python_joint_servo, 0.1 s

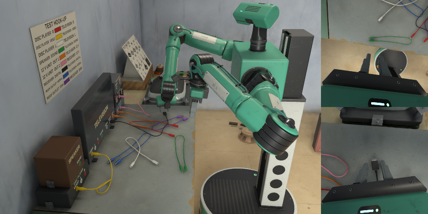R joints 107 11 -128 108 -92 81 -15, 516 -117 32, 15 -47 -87, -96 -29 -1, 34. L joints 125 86 -95 138 108 -103 53, 354 372 273, 14 0 -99, 0 -100 0, 22. Torso joints 533. Base. Camera 357 1402 809, 11 -89 -44, -99 -11 -2
right.servo_j([1.871, 0.200, -2.239, 1.881, -1.605, 1.413, -0.259])
right.gripper.move(0.034)
left.servo_j([2.182, 1.505, -1.654, 2.405, 1.883, -1.804, 0.931])
left.gripper.move(0.022)
torso.move(0.533)
base.move(0.000, 0.000, 0.000)

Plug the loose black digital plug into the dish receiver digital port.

right.servo_j([1.841, 0.192, -2.255, 1.867, -1.632, 1.398, -0.246])
left.servo_j([2.183, 1.505, -1.653, 2.406, 1.883, -1.804, 0.931])
